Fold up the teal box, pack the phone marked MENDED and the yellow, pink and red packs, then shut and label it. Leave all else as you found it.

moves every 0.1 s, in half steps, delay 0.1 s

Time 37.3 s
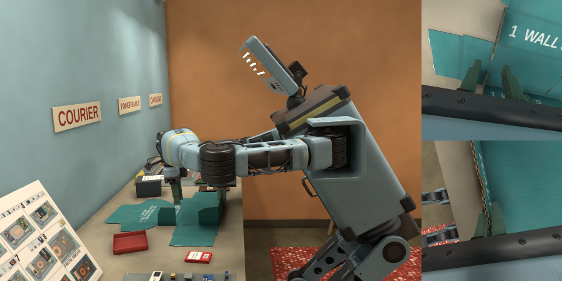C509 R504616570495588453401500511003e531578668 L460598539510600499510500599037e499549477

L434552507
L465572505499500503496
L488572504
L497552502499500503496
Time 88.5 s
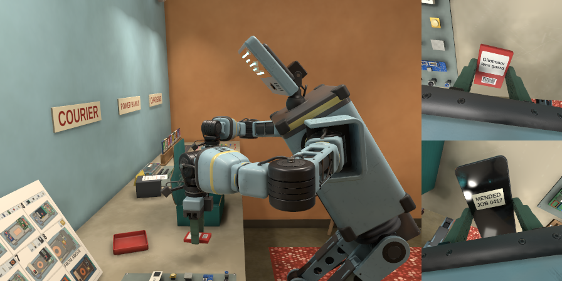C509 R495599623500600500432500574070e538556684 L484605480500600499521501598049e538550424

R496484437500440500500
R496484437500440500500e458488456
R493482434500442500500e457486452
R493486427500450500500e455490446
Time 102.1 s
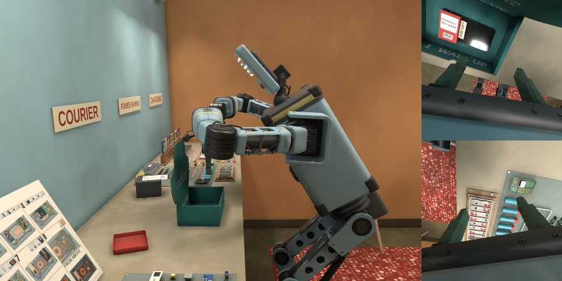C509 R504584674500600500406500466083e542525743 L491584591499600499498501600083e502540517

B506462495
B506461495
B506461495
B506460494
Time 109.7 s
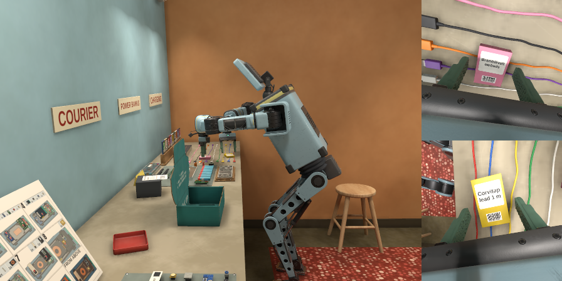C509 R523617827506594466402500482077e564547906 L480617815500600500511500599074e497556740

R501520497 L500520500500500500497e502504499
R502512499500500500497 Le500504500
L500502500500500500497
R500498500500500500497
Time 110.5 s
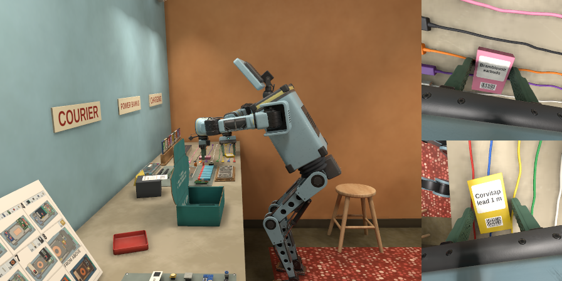C509 R523620826506594466402500482065e563549906 L480620815500600500511500599062e497557740

L500500500500500500497
R500500500500500500497
L500500500500500500497
R500500500500500500497
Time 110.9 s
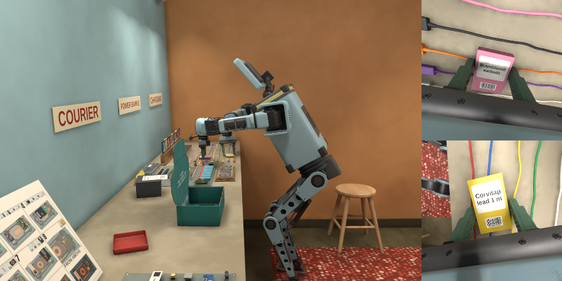C509 R523619826506594466402500482059e563549906 L480620815500600500511500599056e497557740

L500500500500500500497
R500500500500500500497
hold
hold
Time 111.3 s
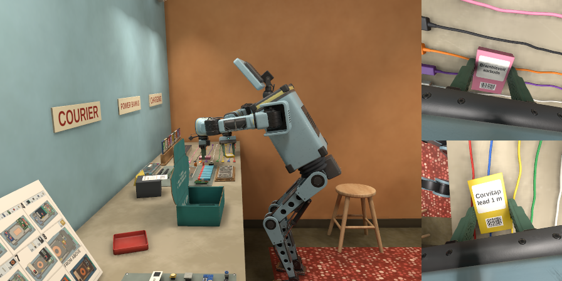C509 R523619826506594466402500482054e563549906 L480620815500600500511500599054e497557740

R500498500 L500498500
R500490500 L500490500
R500478500 L500478500
R502454499 L500454500
R502430499500502500500 L502432499
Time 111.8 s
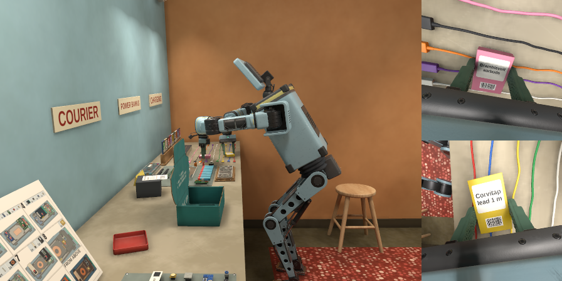C509 R523614826506594466402500482054e564547906 L480615815500600500511500599054e497555740

R502410506500506500500 L504414492
R503402518500514500500e526450516 L509406482e494448477
R505410543500526500500e547452529 L520418459e491452452
R509422562500538500500 L529436436
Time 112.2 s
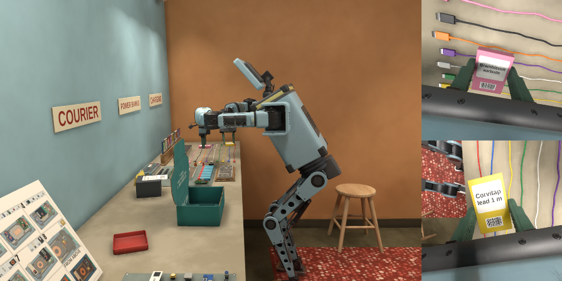C509 R523595831502594466400500493054e570537910 L482596811500600500511500599054e495545734

R512440577499546498500 L539456412
R509452579499548498500 L544464399
R507468563500538500500 L548472391
R506480540500526500500 L548474391499498498500
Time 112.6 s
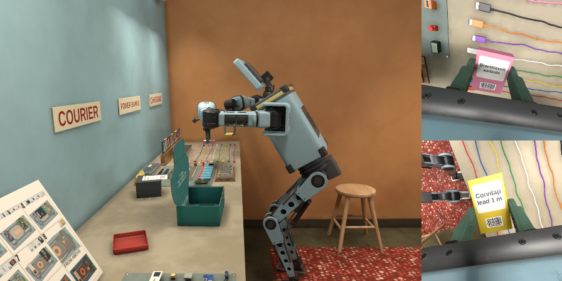C509 R525584847491594467403500525054e586534918 L491588790499600500511500599054e495543713

R501492519500514500500e519492506 L544476399e518488403
L539480412e521488415
L529486433e519494436
L519492457e513498459
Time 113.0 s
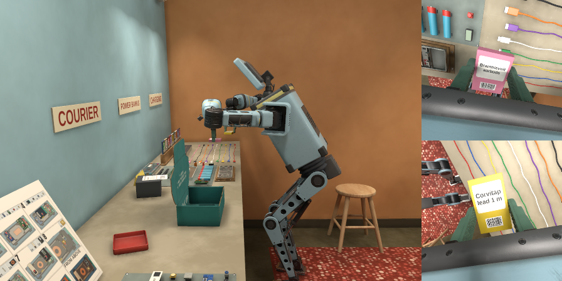C509 R526583849489594467405500531054e589533919 L499583771499600500510500599054e499541695

L509496482
L501498494
hold
L500500500
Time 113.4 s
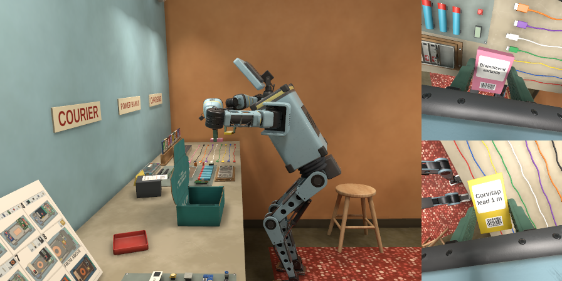C509 R525583849489594467405500531054e588533919 L500583769500600500510500599054e500540692

hold
B500501500
B500502500
B499504501
B499506501
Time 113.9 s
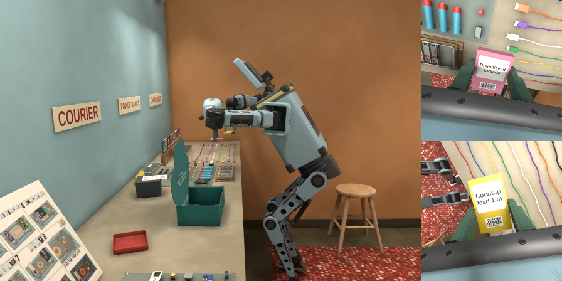C509 R525583848489594467405500531054e588533918 L500583768500600499510501599054e499540692

B499508501
B498510501
R500500500 B498511502
B498512502
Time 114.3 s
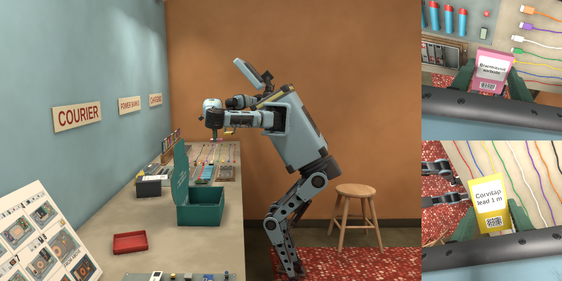C509 R524583844489594467405500530054e587533914 L499583763500600499510501600054e499540687

B498514502
B497516502
B497518502
B496519503
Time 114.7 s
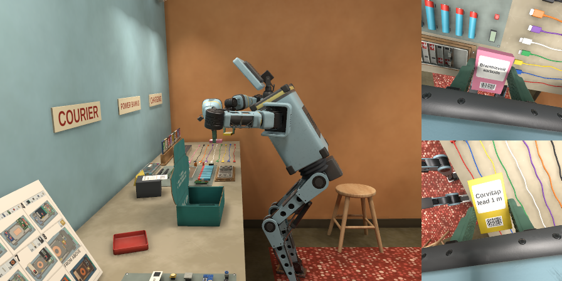C509 R523583837490594467404500530054e585533907 L498583756500600499509501600054e499540680

B496521503
B496522503
B496524503
B496525504
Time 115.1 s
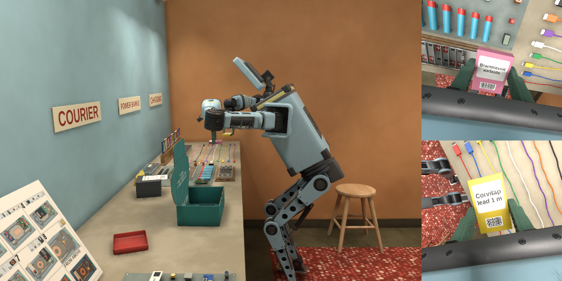C509 R521583826490594467404500529054e583533897 L497583746500600499508501600054e498540669

B496526504
B495527504
B495529504
B495530504
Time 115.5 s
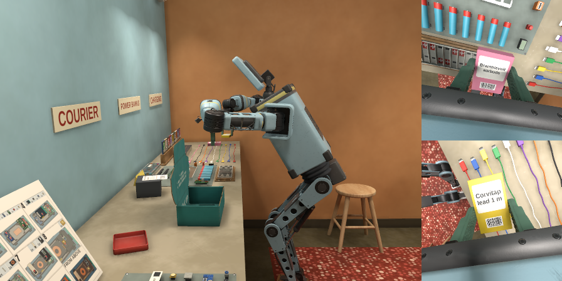C509 R519583813490594467404500528054e580533885 L496583732500600499507501600054e498540656

B494532504
B494533504
B494534505
B494534505
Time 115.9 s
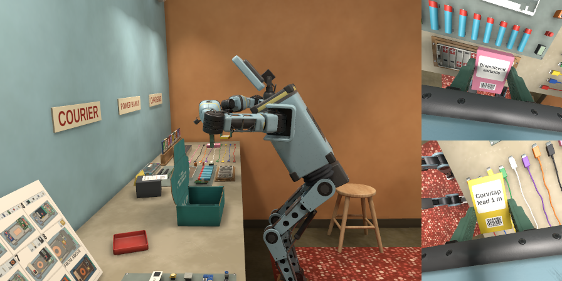C509 R517583798491594467404500526054e576533870 L495583717500600500506500600054e498540640

B494535505
B494536505
B493537505
B493538505
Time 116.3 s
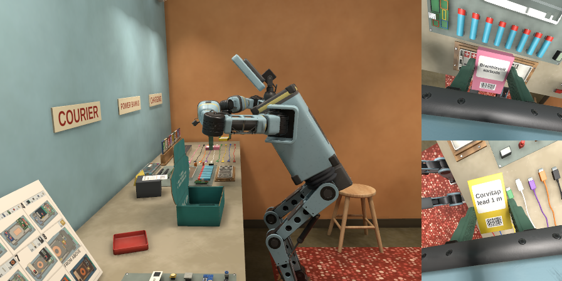C509 R514583781491594467403500525054e573533854 L494583699500600499504501600054e498540623

B493539505
B493539506
B493540506
B493540506
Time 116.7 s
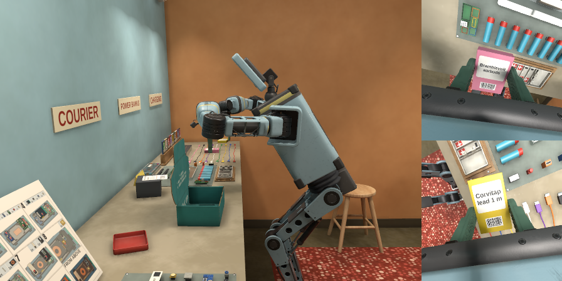C509 R512583762492594467403500523054e569533837 L493583680500600499502500600054e498540604

B493541505
B493541506
B493541506
B493541506
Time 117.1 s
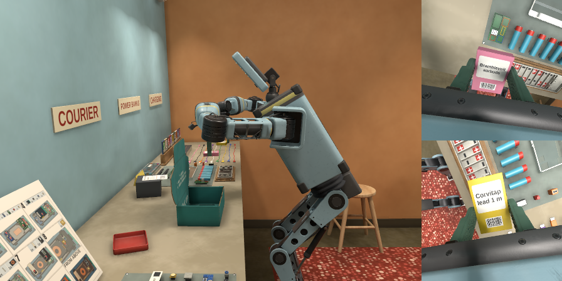C509 R509583743492594467402500522054e566533818 L492583660500600500501500600054e498540584

B493542505
B492542506
B492542506
B493541506
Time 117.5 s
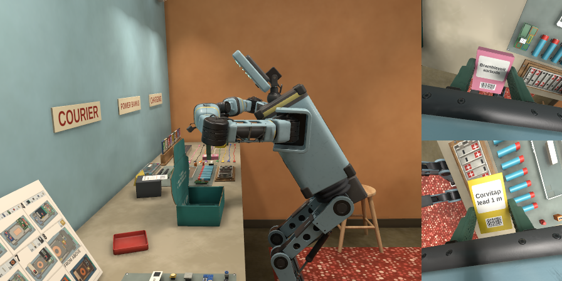C509 R508583722493594467402500520054e563533799 L491583640500600500499500600054e499540564

B493541505
B493541506
B493541506
B493540506
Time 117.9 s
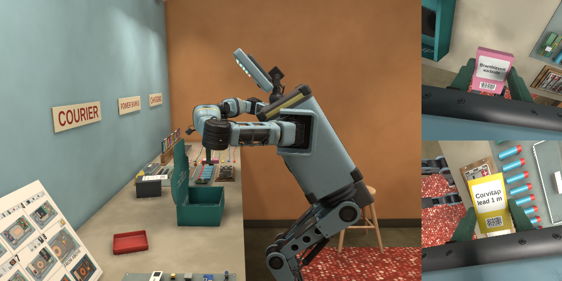C509 R506583703494594466402500518054e560533780 L491583620500600500497500600054e501540545

B493540505
B493539505
B493539505
B493538506
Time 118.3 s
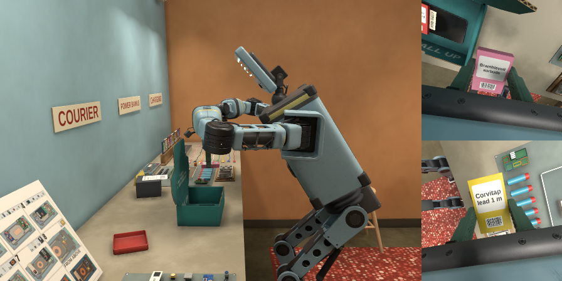C509 R505583684494594466401500517054e557533762 L492583601500600500496500600054e502540526

B493538506
B493537505
B494536505
B494534505
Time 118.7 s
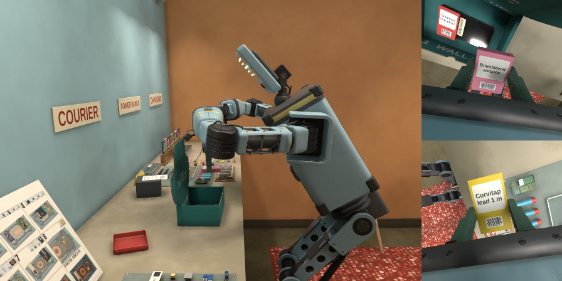C509 R504583666495594466401500515054e555533745 L492583583500600500494500600054e504540508

B494534505
B494533504
B495532504
B495530504
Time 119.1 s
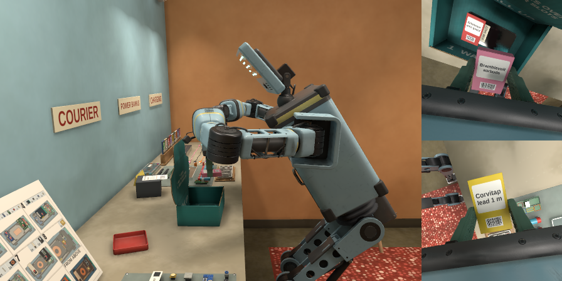C509 R504583650495594466401500514054e554533730 L493583567500600500493500600054e506540492

B495529504
B495528504
B495527504
B495526504
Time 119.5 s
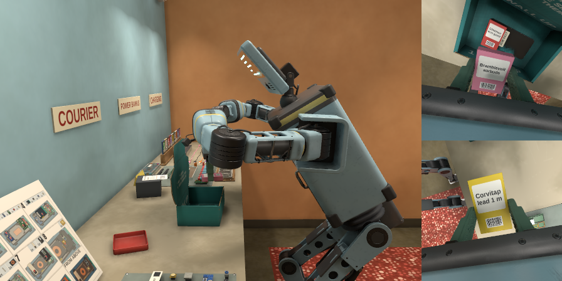C509 R504583637496594466401500512054e553533717 L494583554500600500491500600054e507540479

B496524503
B496522503
B496521503
B497520503
